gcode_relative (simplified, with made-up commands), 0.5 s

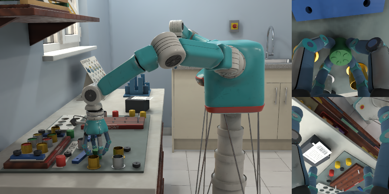R 281 -265 258, 0 0 -100, 0 100 0, 126, tips 0 -73 123, 72 0 123, 0 72 123, -72 0 123. L 502 533 33, 0 0 -100, 57 -82 0, 26, tips 0 20 123, 20 0 123, 0 -20 122, -20 0 123. Base. Camera 142 1600 457, 16 -97 -20, -99 -16 -2

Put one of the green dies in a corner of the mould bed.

T2 G91 G1 X-0.8 Y-38.5 Z58.8 A0.0 B0.0 C0.3 S11.5
